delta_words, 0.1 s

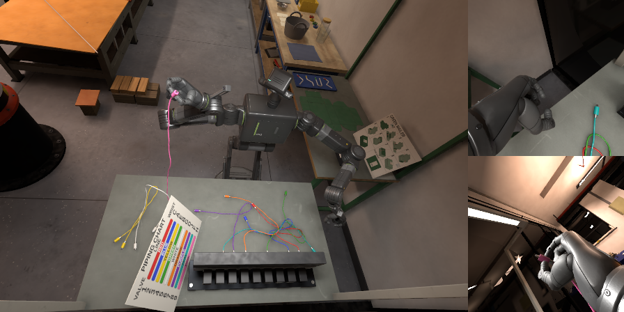R -122 460 524, -35 -32 -88, -69 -55 47, 2, tips 18 34 107, 18 57 108, 7 45 62, -10 43 56, -22 41 51. L 704 1092 354, -18 94 -30, -97 -12 21, 14, tips 17 -27 106, 17 -68 108, 6 -43 74, -10 -40 66, -22 -39 60. Base. Camera 2057, 12 81 57, 99 -15 0

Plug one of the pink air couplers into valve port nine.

R right 1 up 19 tipnear 5 tipright 1 close 2t501508496i501492495m500500500r500499500l501499501 L right 0 tipaway 0t500500500i500500500m500500500r500500500l500500500 B500500500
